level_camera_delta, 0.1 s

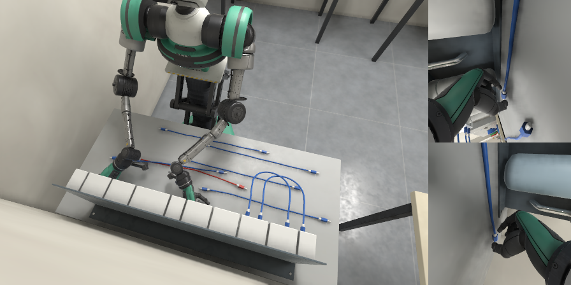R -537 1003 328, -78 59 19, -22 3 -98, 16, tips 15 25 124, 15 69 125, 7 44 75, -10 40 67, -21 39 60. L -61 1004 195, 78 59 -21, 29 -4 96, 17, tips 15 -25 124, 15 -69 125, 7 -43 74, -10 -40 66, -22 -39 60. Base. Camera 1022, -2 89 45, 100 2 0

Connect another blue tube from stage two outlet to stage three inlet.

R500508500500500500501t500500500i500500500r500500500l500500499 L500507499500500500500t500500500i500501500m500500500r500500500l500500500 B500500500
